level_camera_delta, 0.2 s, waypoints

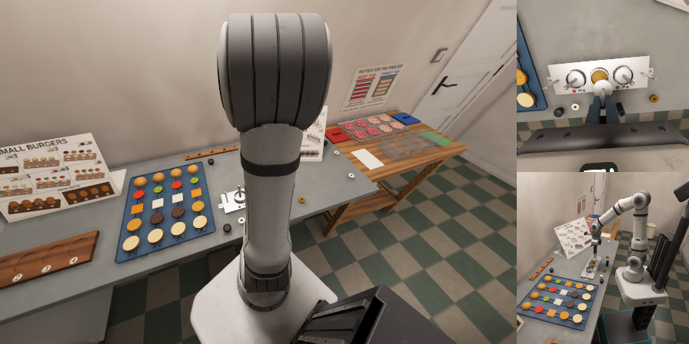R 2 527 470, 1 100 0, 94 -1 34, 9. Base. Head -43 47. Camera 690, 0 73 68, 100 0 0

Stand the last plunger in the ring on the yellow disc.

R486517511500500501491 B500500500
